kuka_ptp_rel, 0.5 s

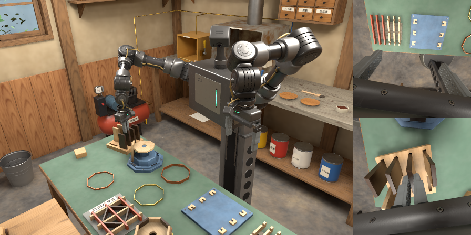R joints 112 38 -125 112 -65 9 -136, 493 -293 126, 0 0 -100, 89 45 0, 8. L joints -5 140 11 102 -78 49 115, 381 506 424, 0 0 -100, 0 -100 0, 110. Torso joints 735. Base. Camera 973 1084 920, -46 -77 -45, -85 53 -3

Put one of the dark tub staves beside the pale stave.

R: PTP_REL {A1 12.43, A2 -0.93, A3 3.46, A4 -0.59, A5 -7.22, A6 13.12, A7 4.81}
R: GRIP(0.0)
L: PTP_REL {A1 -0.18, A2 0.16, A3 0.00, A4 -0.26, A5 0.00, A6 0.14, A7 -0.15}
SET_torso({t1 -0.9})
